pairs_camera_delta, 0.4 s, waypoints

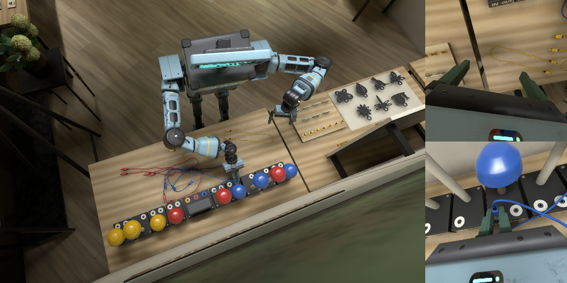R 139 223 1364, 24 90 36, -94 31 -16, 13. L 387 -111 1347, -5 53 85, -100 -7 -2, 110. Base. Camera 2208, 5 -35 -94

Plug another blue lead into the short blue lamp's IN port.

R: position x=-1 y=+2 z=+8 rotation rx=+0.8 ry=-0.4 rz=+0.2 grip=-13 | L: position x=+0 y=+1 z=+0 | base forward=+0 left=+0 turn_left=+0.0
